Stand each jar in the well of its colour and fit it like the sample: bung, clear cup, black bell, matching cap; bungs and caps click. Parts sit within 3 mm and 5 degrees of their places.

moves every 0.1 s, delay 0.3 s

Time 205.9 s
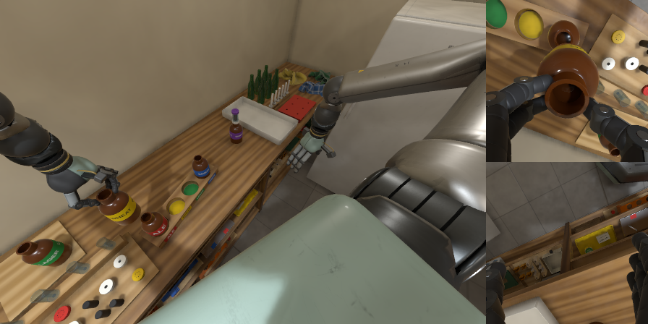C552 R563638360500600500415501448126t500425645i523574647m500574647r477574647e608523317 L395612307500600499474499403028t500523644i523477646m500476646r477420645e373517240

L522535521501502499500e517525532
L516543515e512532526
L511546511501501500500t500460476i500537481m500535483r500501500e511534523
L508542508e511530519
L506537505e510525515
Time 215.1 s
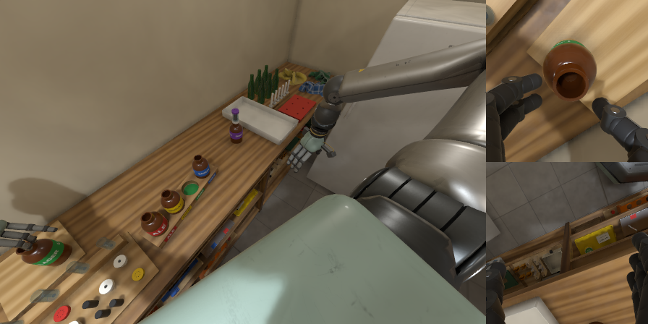C552 R564638360500600500414501448126t500425645i523574647m500574647r477574647e608523317 L311651282500600500401500488052t500536645i523466647m500466647r477398629e363553234

L499505497t500496500i500504500m500504500
L498511496t500495500i500505500m500505500
L499515496t500495500i500505500m500505500
L500515497t500494500i500505500m500506500
L501510498t500494500i500505500m500506500
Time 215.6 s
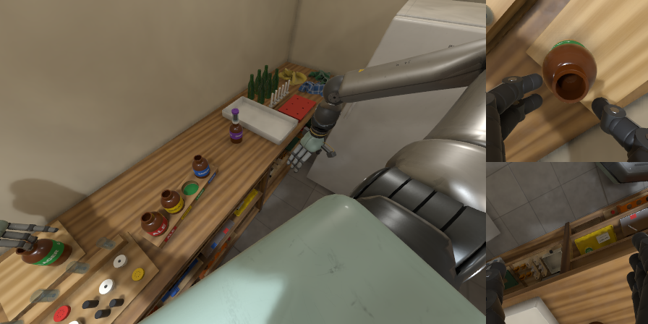C552 R563638360500600500415501448126t500425645i523574647m500574647r477574647e608523317 L310653281500600500401500488050t500535645i523467647m500467647r477398629e363553234

Lt500494500i500505500m500506500
Lt500494500i500505500m500506500
Lt500497500i500505500m500502500
Lt500499500i500505500m500500499
L501499499t500490497i500506498m500508498r500501501
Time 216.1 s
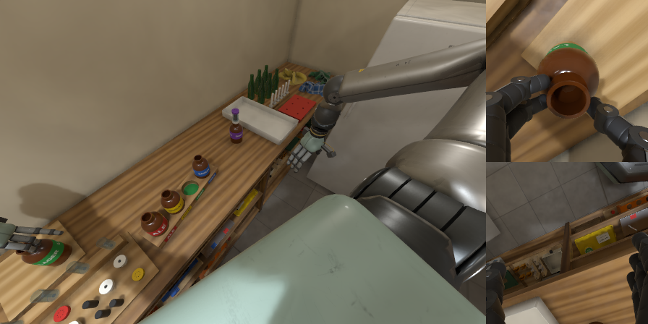C552 R564638360500600500414501448126t500425645i523574647m500574647r477574647e608523317 L310658281500600500401500488034t500527646i523476647m500475647r477398629e364558236

Lt500474489i500518493m500521492r500505504
Lt500464483i500526489m500529489r500506505
L501496498t500466483m500527489r500506505
L502490498t500467484m500526490r500506505
L503485501t500466483i500527489m500528489r500506505
L505482506t500462479i500531486m500531486r500507505
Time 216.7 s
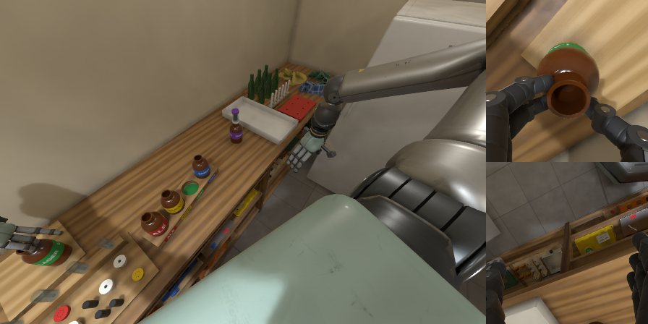C552 R564638360500600500414501448126t500425645i523574647m500574647r477574647e608523317 L310658281500600500401500488029t500524645i523478646m500478646r477402633e364558236

L511480514500501500500t500459476i500534484m500534484r500507504
L518479526t500457474i500535483m500536483r500506504
L525482536500501500500t500458474r500507504
L530484540500501500500i500535482r500507504
L532484541500502500500r500504502
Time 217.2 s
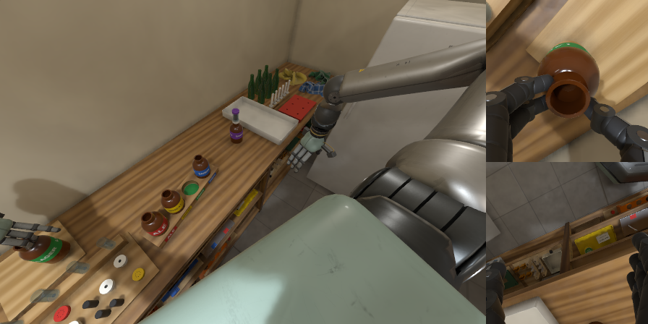C552 R564638360501600500415501448126t500425645i523574647m500574647r477574647e608523317 L313652286500600500401500488028t500524644i523478646m500478646r477411640e365553238

L533485539r500503502
L534485537500502500500i500536482r500503501
L536485536
L538485535500502500500
L539485533r500502501
